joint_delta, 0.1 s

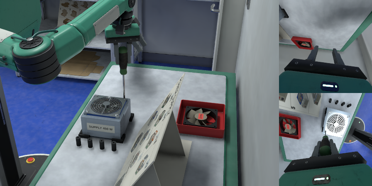R joints 91 29 -81 102 -87 99 141, 557 -80 263, 1 0 -100, -92 -38 0, 29. L joints 93 51 -98 128 53 -75 79, 563 184 202, 57 -5 -82, 8 100 0, 50. Torso joints 681. Base. Camera 859 -1146 795, -19 84 -52, 98 22 0

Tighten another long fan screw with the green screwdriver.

R502501502501501500494471 L500500500501500500500500 B500500500
